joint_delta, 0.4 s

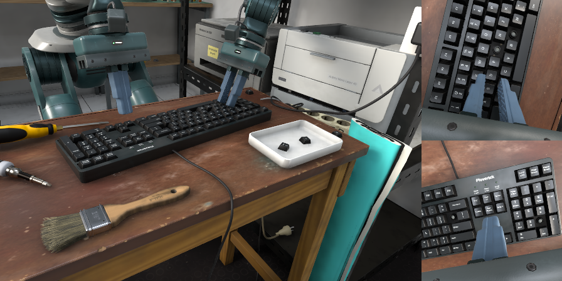R joints 94 39 -111 113 -113 68 82, 459 -141 73, 30 -1 -96, -2 -100 0, 0. L joints 66 42 -81 97 -94 66 -40, 463 112 36, 0 -39 -92, -100 1 -1, 19. Torso joints 293. Base. Camera 921 -359 289, -64 60 -49, 65 75 7

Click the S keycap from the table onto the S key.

L506502503505504507504499 B500500500
